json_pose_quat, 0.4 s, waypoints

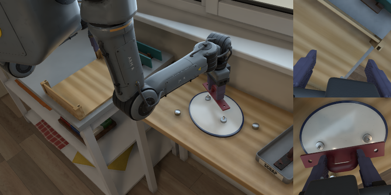R 379 -402 900, 1 0 -100, -77 -64 -1, 55. L 453 92 982, 0 0 -100, 0 -100 0, 94. Base. Camera -420 -546 1643, 64 36 -68, 37 -92 -14
{"right": {"position": [0.379, -0.402, 0.900], "rotation": [0.003, -0.906, 0.422, -0.002], "gripper": 0.055}, "left": {"position": [0.453, 0.092, 0.982], "rotation": [0.000, 1.000, 0.000, 0.000], "gripper": 0.094}, "base": [0.000, 0.000, 0.000]}

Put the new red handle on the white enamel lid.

{"right": {"position": [0.377, -0.404, 0.901], "rotation": [0.001, -0.904, 0.428, -0.003], "gripper": 0.045}, "left": {"position": [0.454, 0.092, 0.982]}}
